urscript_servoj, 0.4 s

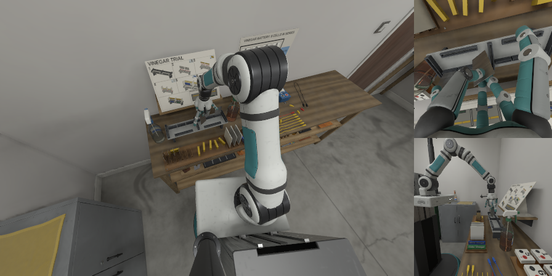R joints -14 31 101 5 41 -28, 610 158 218, 10 9 -99, 77 62 13, 0, tips 0 -7 146, 89 -29 145, 5 4 150, -6 6 147, -100 -32 140. Torso joints 788. Base. Head -5 58. Camera 11 182 892, 52 -5 -85, -9 -100 0
servoj([-0.2519, 0.5377, 1.7687, 0.0893, 0.7162, -0.4922])
rq_move(255)
set_thumb([0.000, -0.007, 0.146])
set_index([0.089, -0.029, 0.145])
set_middle([0.005, 0.004, 0.150])
set_ring([-0.006, 0.006, 0.147])
set_little([-0.100, -0.032, 0.140])
set_torso([0.788])
set_base([0.000, 0.000, 0.0000])
set_head([-0.0881, 1.0159])

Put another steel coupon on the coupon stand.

servoj([-0.1622, 0.6606, 1.5610, 0.0251, 0.7844, -0.1840])
set_thumb([0.000, 0.004, 0.139])
set_index([0.090, -0.029, 0.145])
set_middle([-0.005, -0.008, 0.141])
set_ring([0.003, -0.003, 0.139])
set_little([-0.100, -0.033, 0.140])
